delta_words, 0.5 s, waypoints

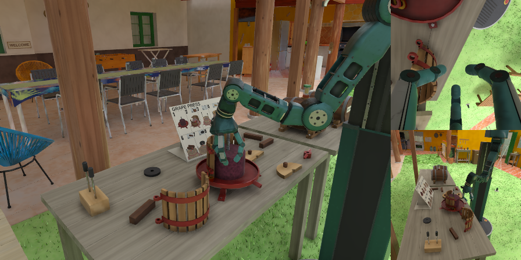R 108 409 835, 12 96 -27, 59 -29 -75, 40, tips 0 -28 152, 25 14 153, -25 14 152. Base. Camera 619, 0 34 94, 100 1 0

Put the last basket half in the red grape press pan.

R left 97 down 12 near 101 tipaway 17 ccw 2 tipleft 9 open 1i500500500m500500500 B500500501
